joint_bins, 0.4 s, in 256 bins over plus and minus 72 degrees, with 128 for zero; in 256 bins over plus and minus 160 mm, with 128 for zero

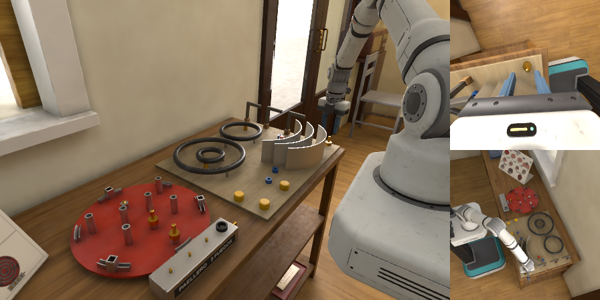R joints 58 57 85 0 39 41, 379 -522 83, -1 1 -100, -99 15 1, 40. Torso joints 576. Base. Camera 96 593 535, 52 -72 -46, -81 -59 0

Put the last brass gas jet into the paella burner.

129 132 129 129 121 126 92 128 128 128 128
